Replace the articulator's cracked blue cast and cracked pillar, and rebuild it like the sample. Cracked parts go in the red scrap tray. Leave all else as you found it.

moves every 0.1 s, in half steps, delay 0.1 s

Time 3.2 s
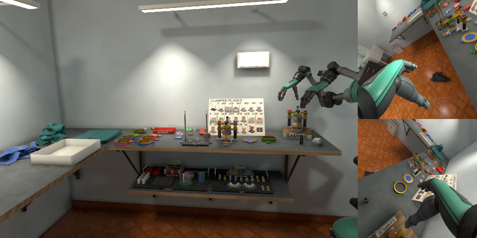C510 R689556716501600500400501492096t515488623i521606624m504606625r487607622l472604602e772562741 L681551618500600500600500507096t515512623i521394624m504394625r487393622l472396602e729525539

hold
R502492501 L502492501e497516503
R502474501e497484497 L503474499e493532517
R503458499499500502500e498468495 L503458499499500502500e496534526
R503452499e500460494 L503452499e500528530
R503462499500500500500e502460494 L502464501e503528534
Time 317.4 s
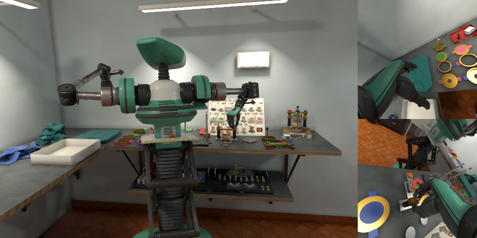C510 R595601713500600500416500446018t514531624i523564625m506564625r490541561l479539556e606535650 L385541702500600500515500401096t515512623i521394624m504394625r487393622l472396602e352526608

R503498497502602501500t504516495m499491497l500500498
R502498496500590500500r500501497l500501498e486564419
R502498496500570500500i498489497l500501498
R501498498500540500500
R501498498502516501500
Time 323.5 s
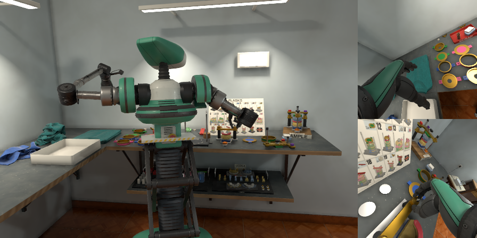C510 R595601712500600500600500502017t513530624i523561625m506563625r490543556l478542551e597569631 L385541702500600500515500401096t515512623i521394624m504394625r487393622l472396602e353526608

R498500499497536501500t506520493i499490496m499490496e532418543
R498500499499526502500t505522492i499490496m500489495e515452528
R498500499502520501500t505524491i498489496m500487495e508470518
R500500500500516500500t505526490i497488495m500486494
R500500500500496500500t505527489i497487495m500485493
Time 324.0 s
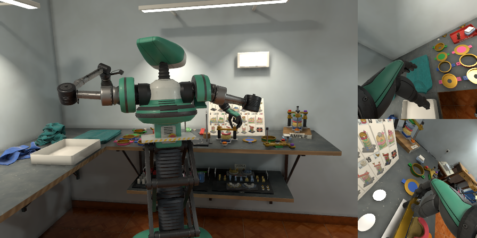C510 R595601712501600500597499476016t516531624i524560625m506563625r490543556l478542551e605550641 L385541702500600500515500401096t515512623i521394624m504394625r487393622l472396602e353525608

hold
hold
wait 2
R500498500t504519494i498491497m499489496
R500496500t501506499i499497499m500497499
Rt500499500i500501500m500501500e503488503
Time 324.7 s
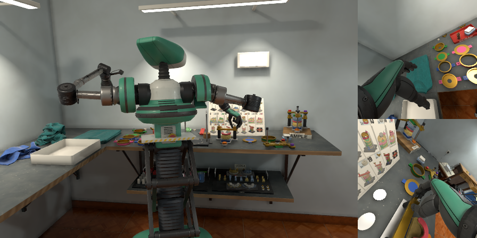C510 R595601712500600500598499479016t516531624i524560625m506563625r490543556l478542551e605550640 L385541702500600500515500401096t515512623i521394624m504394625r487393622l472396602e353525608

Rt500499500i500501500m501501500
Rt500499500i500502500m500502500e505480504
Rt501498500i500502500m500502500
R500490500t500494500i500507500m500506500r500499502l500499501
R502482501t500488500i500513501m500511500r500499504l500499504e502490501
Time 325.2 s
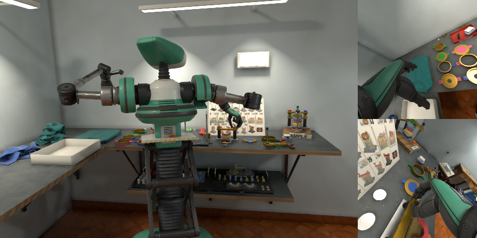C510 R595600712501600500598499479022t516528624i524563625m506567625r490543556l478541551e606547641 L385541702500600500515500401096t515512623i521394624m504394625r487393622l472396602e353526608

R509466499t499485500i500517501m500515500l500499503e502490494
R523456497t500483500i500519500m500517500r500499506l501499505e503488486
R548454489t500482500i499518500m500518500e502496475
R573462487t500482500i499518500m500518500r500500504l500500503e500506463
R599478485500502500500t500487500i500513500r500500502l500500502e495524455
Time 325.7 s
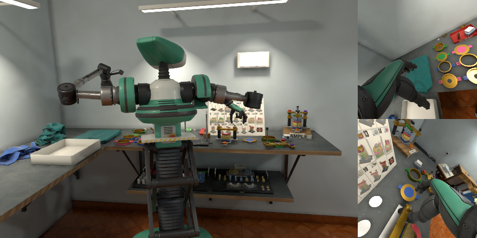C510 R602591711500600500598500479070t515505625i524589626m506590626r490541563l478540557e606545638 L385541702500600500515500401096t515512623i521394624m504394625r487393622l472396602e353525608

R615496483r500500502e493524454
R622512481l501500501e493520460
R625522480l501500501e494512472
R624528482r500499501e496508479
R624530482e498502488
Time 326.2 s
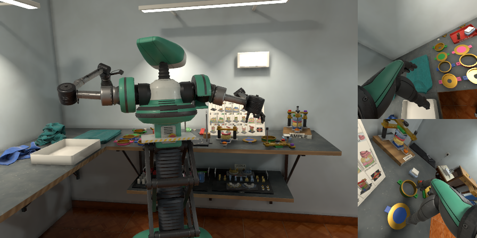C510 R631592707499600499598500478090t515495625i524599626m506599625r490541565l479540559e605550628 L385541702500600500515500401096t515512623i521394624m504394625r487393622l472396602e353525608

R624532482l500499501e499502497
R624532482501502498500e501496507
R622532483e504490517
R621530485e506484528
R612528485e507482535
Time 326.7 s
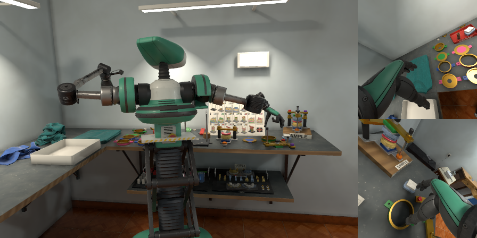C510 R662600703499600499597501477090t515495625i524599626m506599625r490540566l478539560e605549628 L385541702500600500515500401096t515512623i521394624m504394625r487393622l472396602e353525608

R599526486e506480539
R573520491e504482536
R547510496503500499500
R522506498
hold
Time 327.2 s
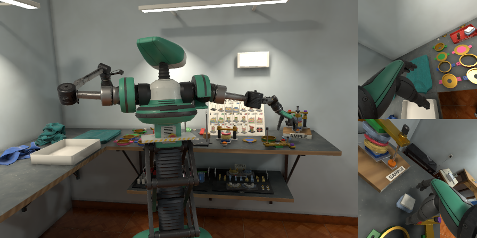C510 R682605700499600500597501477090t515495625i524599626m506599625r490540566l478539560e606545637 L385541703500600500515500401096t515512623i521394624m504394625r487393622l472396602e353525608

hold
hold
R504512502t500505500i500495500m500495500
R506528502t500510500i500490500m500489500
R505542504499498497500t500511500i500489500m500488500
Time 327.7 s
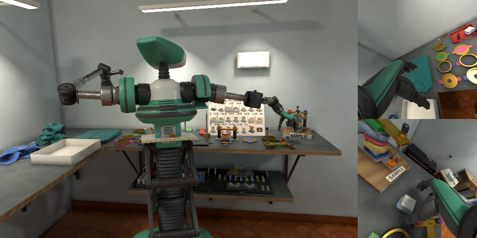C510 R683607700500600500597500477084t515497625i524596626m506597625r490540566l478539560e606544638 L385541702500600500515500401096t515512623i521394624m504394625r487393622l472396602e353525608

R503550503t500510500i500490500m500488500
R504540502t500510500i500489500m500488500
R502526501t500510500i500489500m500488500
Rt500509500i500489500m500488500
Rt500509500i500488500m500488500
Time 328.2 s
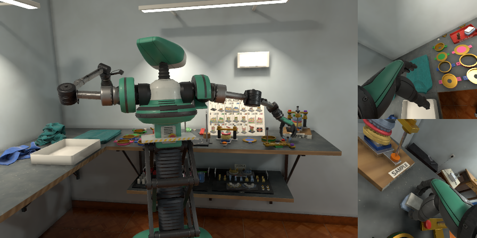C510 R683616701501600499598499478050t515513625i524579626m506578626r490540566l478539560e606543642 L385541703500600500515500401096t515512623i521394624m504394625r487393622l472396602e353525608

Rt500509500i500488500m500493500
Rt500498499i500493499m500502499
Rt500504499i499498499m500496498
Rt501513498i499494498m500493498r500501498l501501498
Rt501518497i499493498m500490498r500500497
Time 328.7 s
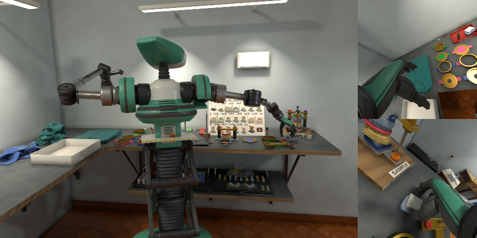C510 R683616701501600499598499478040t515515625i524569625m506572625r490540566l478539560e606543643 L385541702500600500515500401096t515512623i521394624m504394625r487393622l472396602e353525608

Rt501515497m500492498l501501497
Rt501517497m500491497r500500497l501500497
Rr500500497
Rt502517497i499495499r500500497l500500498
R500496500t502515497i499496499m499491497r500500497l500500498
